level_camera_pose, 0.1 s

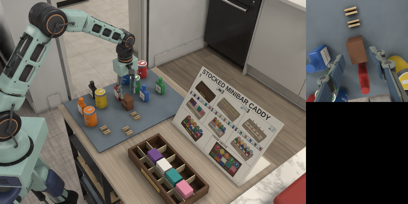R -102 919 1086, 0 100 1, -80 0 -61, 54. Base. Camera 1909, 1 67 74, 100 -2 0
R474730521500600501420500439054 B500500500

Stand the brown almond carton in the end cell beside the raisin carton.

R474731521500600501420501439054
